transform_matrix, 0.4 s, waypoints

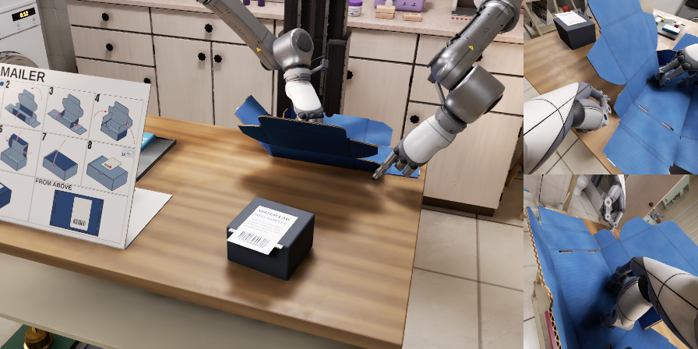R 520 118 819, 5 -5 -100, 83 56 1, 49, tips 13 18 134, 26 83 136, 7 83 135, -10 43 72. L 595 342 846, -57 -24 -79, -75 55 38, 0, tips 28 -88 99, 25 -117 133, 6 -38 76, -11 -43 71. Base. Camera 1655 338 1410, -82 -24 -51, -29 96 1
right matrix: -0.557 0.829 0.051 0.520 0.828 0.559 -0.053 0.118 -0.073 0.013 -0.997 0.819; gripper: 0.049; thumb: 0.013 0.018 0.134; index: 0.026 0.083 0.136; middle: 0.007 0.083 0.135; ring: -0.010 0.043 0.072
left matrix: -0.340 -0.748 -0.570 0.595 -0.802 0.547 -0.241 0.342 0.492 0.375 -0.786 0.846; gripper: 0.000; thumb: 0.028 -0.088 0.099; index: 0.025 -0.117 0.133; middle: 0.006 -0.038 0.076; ring: -0.011 -0.043 0.071
base: 0.000 0.000 0.000

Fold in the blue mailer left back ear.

right matrix: -0.563 0.826 0.036 0.517 0.823 0.564 -0.061 0.117 -0.071 -0.004 -0.997 0.808; gripper: 0.059; thumb: 0.013 0.015 0.135; index: 0.028 0.095 0.136; ring: -0.011 0.043 0.072
left matrix: -0.383 -0.783 -0.490 0.553 -0.851 0.505 -0.143 0.341 0.360 0.362 -0.860 0.862; thumb: 0.028 -0.091 0.096; index: 0.025 -0.116 0.134; middle: 0.006 -0.042 0.070
